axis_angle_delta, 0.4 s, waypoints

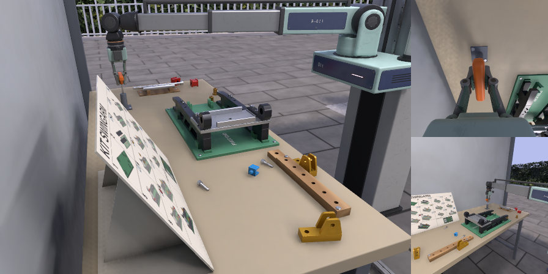R 948 -300 919, 0 2 -100, -100 0 0, 16. Base. Camera 1010 989 1237, -28 -86 -43, -95 32 -3

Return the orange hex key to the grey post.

position: 0.0 0.0 -0.2; rotation: 0.95 0.31 0.00 0.5; gripper: 4.2
base: 0.0 0.0 0.0
